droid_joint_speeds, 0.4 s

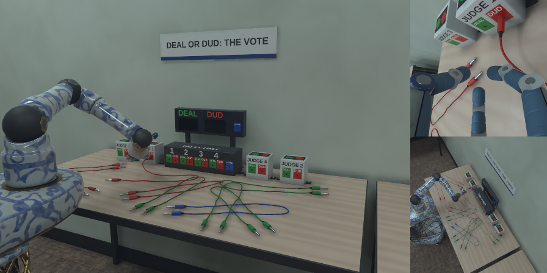R joints -31 76 -58 111 -43 -95 -135, 622 59 90, 62 63 -46, -31 -34 -89, 26, tips 0 -21 146, 18 10 147, -18 11 147. Torso joints 505. Base. Camera -569 -875 489, 88 43 -21, 44 -90 -2

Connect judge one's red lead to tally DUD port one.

[0.54, -0.08, 0.09, -0.97, -1.50, -0.21, -0.52, 0.82, 0.000, 0.000, 0.000, 0.000, 0.000, 0.000, 0.000, 0.000, 0.000, 0.003, 0.000, 0.000, 0.000]
